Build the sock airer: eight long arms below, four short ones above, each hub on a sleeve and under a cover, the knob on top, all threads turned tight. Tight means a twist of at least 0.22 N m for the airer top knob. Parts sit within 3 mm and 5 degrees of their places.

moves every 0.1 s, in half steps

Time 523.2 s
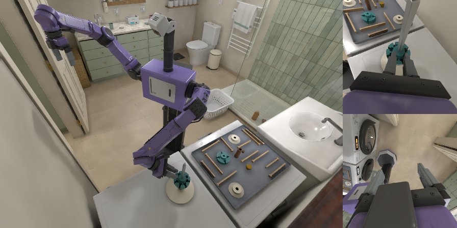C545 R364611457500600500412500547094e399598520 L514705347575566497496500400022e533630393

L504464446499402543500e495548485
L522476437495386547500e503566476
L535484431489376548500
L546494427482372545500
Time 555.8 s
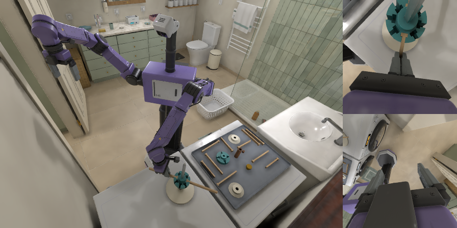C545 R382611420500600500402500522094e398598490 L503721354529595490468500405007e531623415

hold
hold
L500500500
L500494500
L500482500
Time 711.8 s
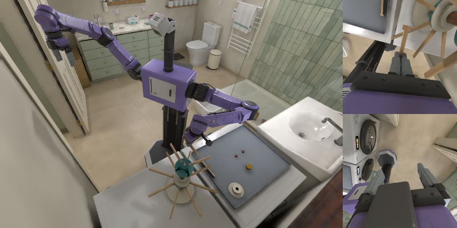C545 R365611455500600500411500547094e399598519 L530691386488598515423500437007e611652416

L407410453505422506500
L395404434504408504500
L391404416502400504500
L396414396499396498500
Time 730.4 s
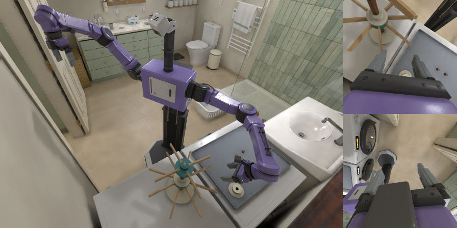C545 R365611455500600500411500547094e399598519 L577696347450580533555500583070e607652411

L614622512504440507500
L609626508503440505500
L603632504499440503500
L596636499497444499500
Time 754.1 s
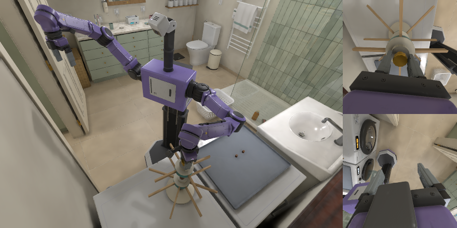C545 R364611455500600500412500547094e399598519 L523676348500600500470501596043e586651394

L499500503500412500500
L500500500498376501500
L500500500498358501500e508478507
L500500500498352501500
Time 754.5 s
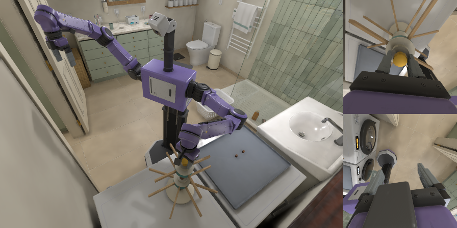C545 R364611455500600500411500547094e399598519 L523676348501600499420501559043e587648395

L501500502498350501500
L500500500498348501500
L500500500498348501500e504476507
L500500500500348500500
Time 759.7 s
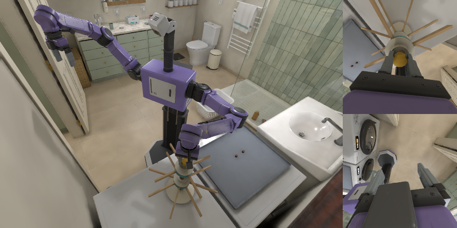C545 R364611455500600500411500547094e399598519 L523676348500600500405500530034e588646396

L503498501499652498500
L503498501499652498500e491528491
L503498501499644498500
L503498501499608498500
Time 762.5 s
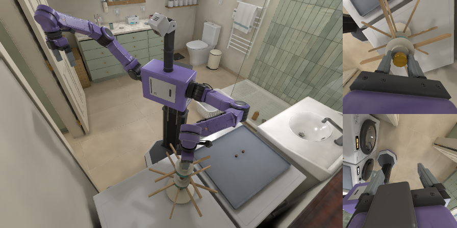C545 R365611455500600500411500547094e399598519 L523676348501600499504499400043e588637398

L501500502499348503500
L501500502501348502500e499478507
L500498500500350500500
L500500500500350500500
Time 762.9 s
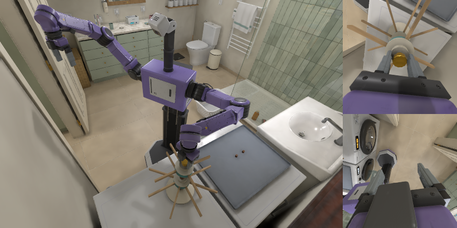C545 R365611455500600500411500547094e399598519 L523676348501600499576499435043e588633399

L500500500498348501500e498474510
L502500499498348501500
L502498499498348501500
L500498500499348503500e495470512
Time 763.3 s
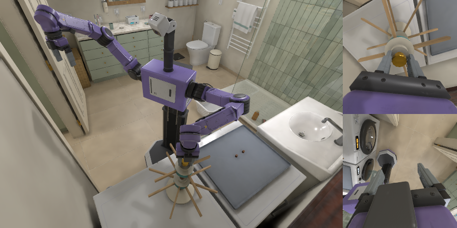C545 R365611455500600500411500547094e399598519 L523676348501600499599499510043e587628401

L500498500499348503500
L501500502499356503500e495472512
L500500500500394500500
L500500500500438500500
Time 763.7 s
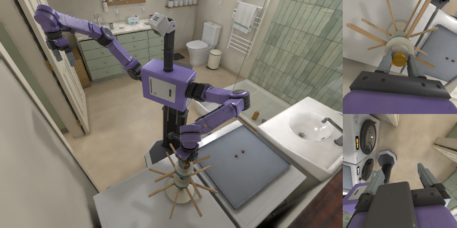C545 R364611455500600500411500547094e399598519 L523676348501600499569500572043e586624403

hold
L500500500500490500482
hold
hold
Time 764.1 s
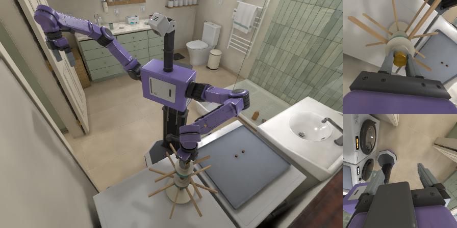C545 R364611455500600500411500547094e399598519 L523676347501600499563500577035e586623403

hold
L501500502500508500500
L501500502500546500500
L501500502500590500500e509526491
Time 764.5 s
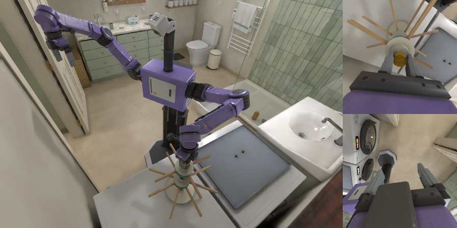C545 R364611455500600500411500547094e399598519 L523676347501600499572500570034e586623403

L501500502500626500500
L502500504502642499500
L504500503502650499500e510536488
L504500503502652499500
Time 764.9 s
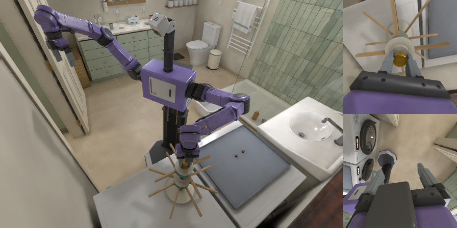C545 R364611455500600500411500547094e399598519 L523676347500600499600500503034e587628401

L504500503501652497500
L504500503501652497500e504530489
L504500503501652497500
L504498503501652497500
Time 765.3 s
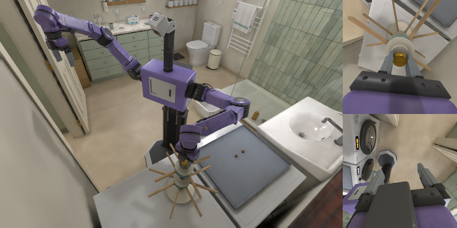C545 R364611455500600500412500547094e399598519 L523676347500600499570500429035e588633400

L504498503501652497500e503528492
L504498503499652498500
L504498503499654498500
L504498503499654498500e500528491
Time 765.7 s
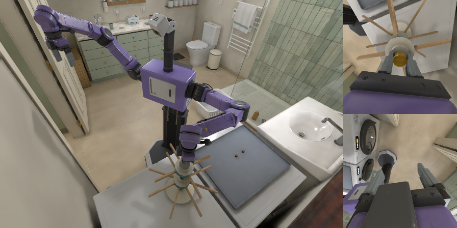C545 R364611455500600500411500547094e399598519 L523676347500600500496500400034e588637398

L504498503499652498500
L504498503499652498500
L503498501499652498500
L503498501499652498500e495526491
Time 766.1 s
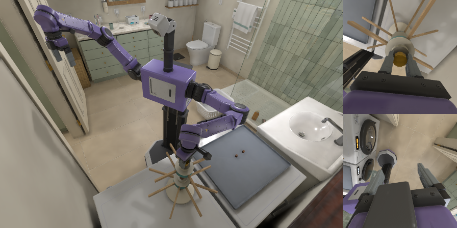C545 R364611455500600500411500547094e399598519 L523676347500600500425500434035e588640397

L503498501499652498500
L503498501501652497500
L503498501501652497500
L503498501501652497500e494526492
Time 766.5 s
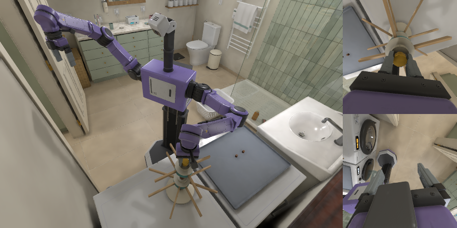C545 R364611455500600500411500547094e399598519 L523676348500600500401500510035e588644396

L503498501501652497500
L503498501499652498500
L503498501499652498500e491528491
L503498501499646498500
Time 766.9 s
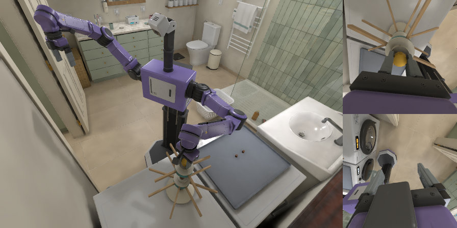C545 R364611455500600500411500547094e399598519 L523676347500600500439500580035e587648395

L503498501499608498500
hold
hold
hold
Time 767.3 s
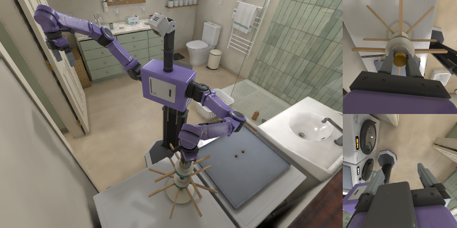C545 R364611455500600500411500547094e399598519 L523676347500600500472500596034e586651394

hold
hold
L503498501499500498510
L503498501499500498508
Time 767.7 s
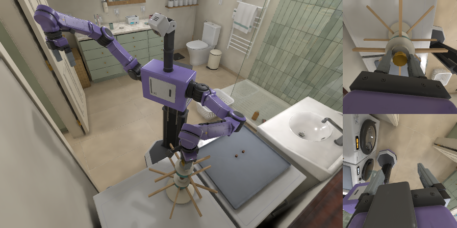C545 R364611455500600500411500547094e399598519 L523676347500600499473501596044e586651394

L501498502500492500500
L498500501500454500500
L498500501500410500500
L500500500500376500500e508480507
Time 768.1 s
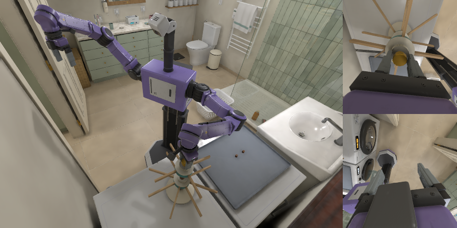C545 R364611455500600500411500547094e399598519 L523676348501600500448501585043e586650395

L501500502498358501500
L501500502498352501500
L500500500498350501500
L500500500498348501500e503476505
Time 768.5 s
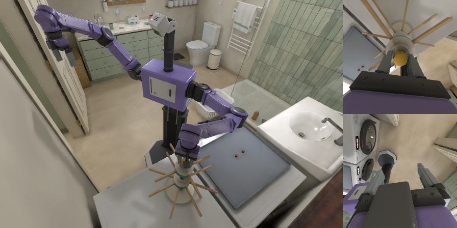C545 R365611455500600500411500547094e399598519 L523676348501600499403501523043e587645396

L500500500498348501500
L500500500498348501500
L502498499498348501500e504478507
L500498500499348503500
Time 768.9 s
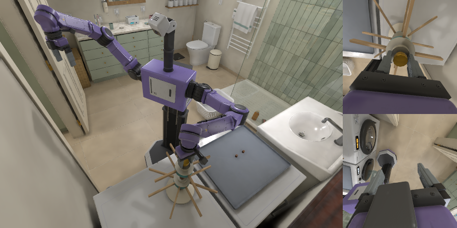C545 R364611455500600500411500547094e399598519 L523676348501600499417500444043e588642397

L500498500499348503500
L500500500501348502500e501478506
L500500500500348500500
L500500500500348500500
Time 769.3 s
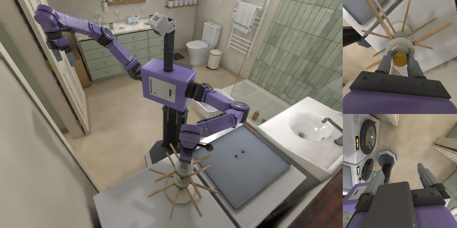C545 R365611455500600500411500547094e399598519 L523676348501600499484499401043e588638398

L500500500500350500500e499476507
L500500500498348501500
L501500502498348501500
L501500502498348501500e500476509
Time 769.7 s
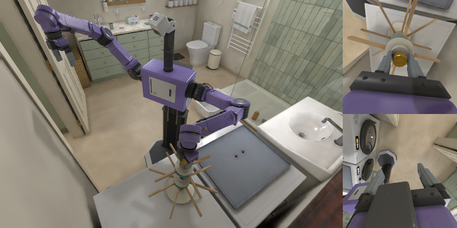C545 R365611455500600500411500547094e399598519 L523676348501600499561499421043e588634399

L500498500499348503500
L500500500499348503500
L500498500499348503500e496472509
L500500500500348500500
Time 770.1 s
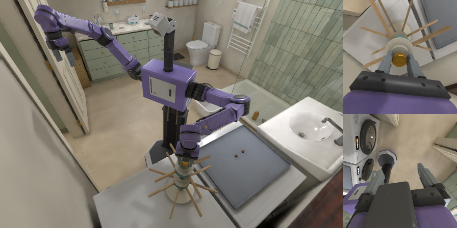C545 R364611455500600500411500547094e399598519 L523676348500600499600500490043e588630401

L500500500500348500500
L502500499500348500500e493468513
L502498499498356501500
L502498499498394501500
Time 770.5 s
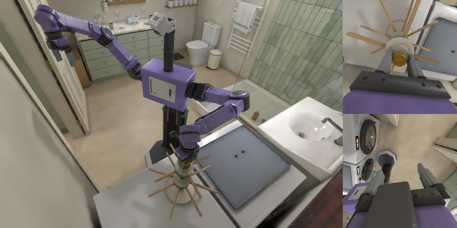C545 R364611455500600500411500547094e399598519 L523676348501600500576500564043e586624402

hold
hold
L501500502500490500482
hold
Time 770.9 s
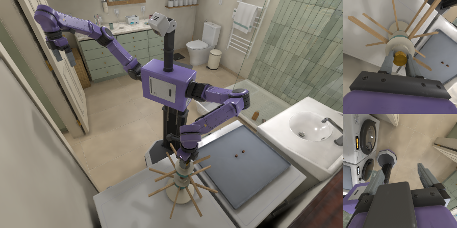C545 R364611455500600500412500547094e399598519 L523676347501600499563500577034e586622403

hold
hold
L502500504500508500500
L502500504500546500500e506518495
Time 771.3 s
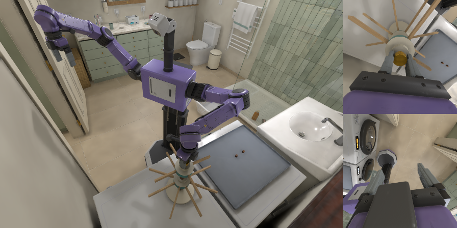C545 R364611455500600500412500547094e399598519 L523676347501600499564500576034e586622403

L502500504500592500500
L502500504500626500500
L502500504502644499500e509536487
L502500504502650499500
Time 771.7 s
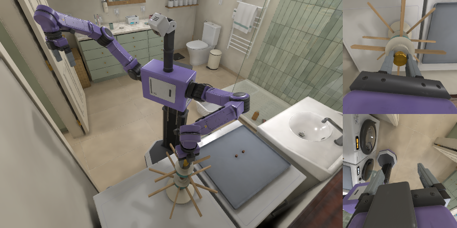C545 R364611455500600500412500547094e399598519 L523676347500600499597500524034e587626402

L502500504502654499500
L502500504502654499500e505532488
L502500504501654497500
L504500504501654497500
